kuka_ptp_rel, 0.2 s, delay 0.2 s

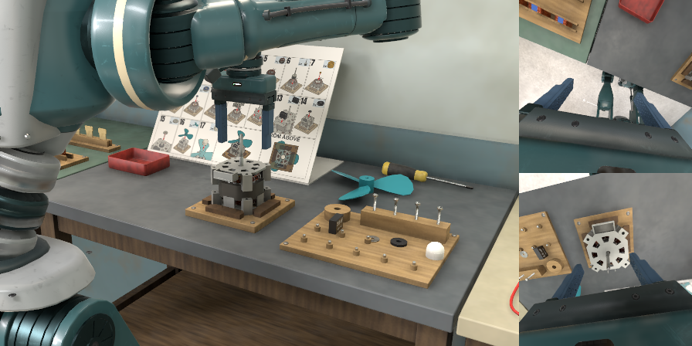R joints 101 53 -104 122 -88 82 76, 379 -195 146, 0 -1 -100, 12 99 -1, 83. L joints 106 58 -87 132 -73 97 -105, 320 200 244, 0 0 -100, 0 -100 0, 110. Torso joints 386. Base. Camera -601 -594 435, 89 33 -32, 35 -93 1

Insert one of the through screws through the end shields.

R: PTP_REL {A1 2.22, A2 7.01, A3 -0.58, A4 -1.21, A5 0.86, A6 2.30, A7 -27.03}
R: GRIP(59.5)
L: PTP_REL {A1 -0.04, A2 0.09, A3 -0.02, A4 0.04, A5 -0.05, A6 -0.03, A7 -0.06}
